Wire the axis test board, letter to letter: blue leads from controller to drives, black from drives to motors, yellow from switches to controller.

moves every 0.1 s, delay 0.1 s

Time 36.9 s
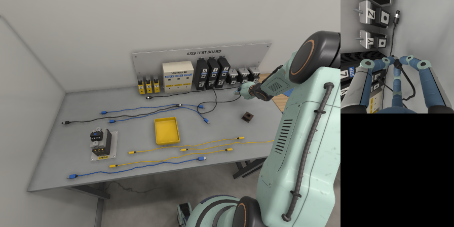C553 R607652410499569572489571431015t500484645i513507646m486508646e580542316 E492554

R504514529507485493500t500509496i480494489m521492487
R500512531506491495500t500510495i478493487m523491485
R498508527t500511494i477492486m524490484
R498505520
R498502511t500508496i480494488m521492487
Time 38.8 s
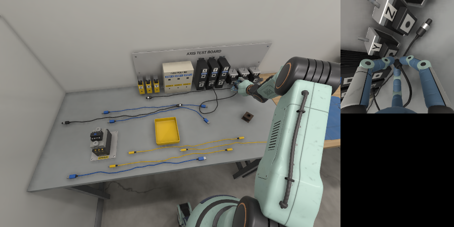C553 R608659427490556582508583445015t500484644i512507646m487508646e585560324 E492554

R499500504
R499500504
R500500504
R500500504
R499500505t499504499
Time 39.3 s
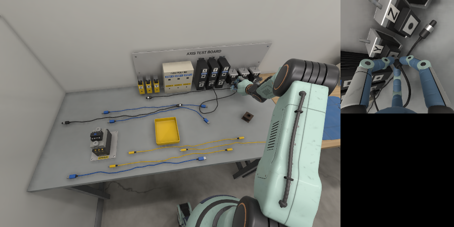C553 R608659429490555583508583445014t500484644i512507646m487508645e585561325 E492554

R499500505t499506498i481495490m522492487
R499500505t499508497i479493488m524491485
Rt499509496i477492486m526490483
Rt499508496m524490485
Rt499508496m524491485
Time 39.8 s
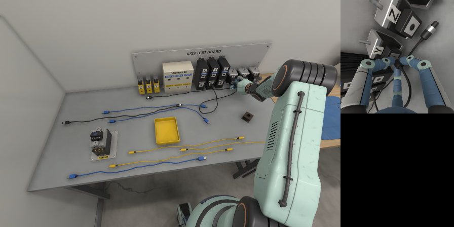C553 R608659430490556583508583445014t500486644i512508646m487509645e585561325 E492554

Rt499511494i472489481m529487479
Rt499521487i463482468m538481465
Rt499523486i461481465m540480462
R499501504t499522486i461481464m540480461
R499501505
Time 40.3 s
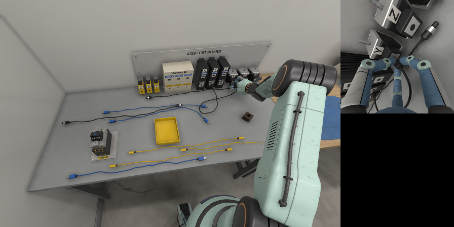C553 R608659430490555583508583445012t500487643i512508645m488509645e585561326 E492554

R498501506t499521487
R498501507t499521487m539480463
R498501508
R498501509t499520488m538480465
R498501510
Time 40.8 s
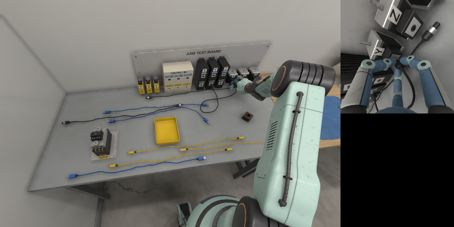C553 R608658432490556583508583445012t500488642i512509645m488510645e585562326 E492554

R497501511t500523484i464477465m535477467
R497501512
R498501510
hold
R498501510
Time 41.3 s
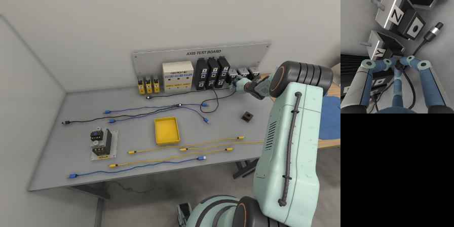C553 R607658433490556582508583445012t500489642i512509645m487510645e584563327 E492554

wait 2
R499501507t500512493i479487486m521487486
R499501504t500499500i499500500m501500500
R499501502t500498500i501501500m499501500
R500501500t500496500i503501500m497501500
R500501497t500495501i502501500m497501500
R500501496
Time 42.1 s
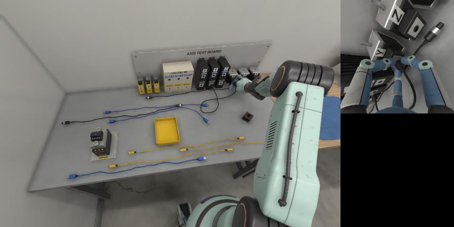C553 R608658432490555583508583445018t500486642i515510646m485511645e584562326 E492554

R501499496i501501500m499501500
R501498495
R501497494t500499501i504502500m498501500
R501496492t500496503i505501501m497501501
R503494488500499500500t500494503m496500501
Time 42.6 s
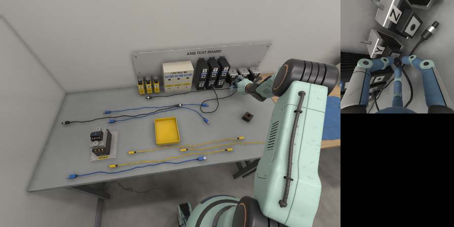C553 R608658429490555583508583445024t500483643i517512646m482512645e585559324 E492554

R505492485499498500500t500499503i498497501m501497501
R509493487495494500500
R512494491492489499500t500503501i496497500m504498500
R514497496490486498500t500505500i495497500m504498500
R515500501489485497500t500505500i495497500m504498500
